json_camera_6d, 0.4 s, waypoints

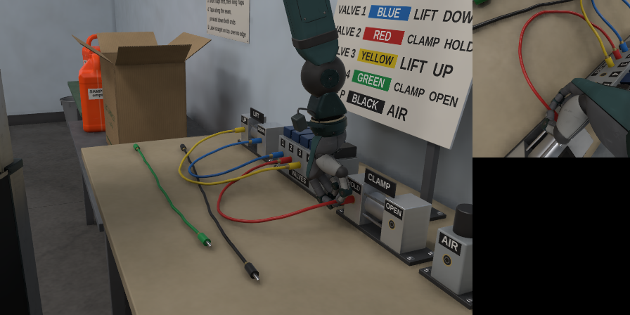R 191 88 883, 43 87 -24, -30 39 87, 0, tips 18 38 105, 19 54 107, 6 44 63. Base. Camera 406, 1 -95 -32
{"arm": {"position": [0.191, 0.088, 0.883], "rotation": [-0.850, 0.307, -0.428, -0.300, 0.386, 0.872], "gripper": 0.000, "thumb": [0.018, 0.038, 0.105], "index": [0.019, 0.054, 0.107], "middle": [0.006, 0.044, 0.063]}, "base": [0.000, 0.000, 0.000]}

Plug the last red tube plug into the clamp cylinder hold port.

{"arm": {"position": [0.197, 0.086, 0.884], "rotation": [-0.848, 0.317, -0.424, -0.292, 0.389, 0.874], "gripper": 0.000, "thumb": [0.020, 0.056, 0.093], "index": [0.023, 0.035, 0.094], "middle": [0.006, 0.045, 0.062]}, "base": [0.000, 0.000, 0.000]}
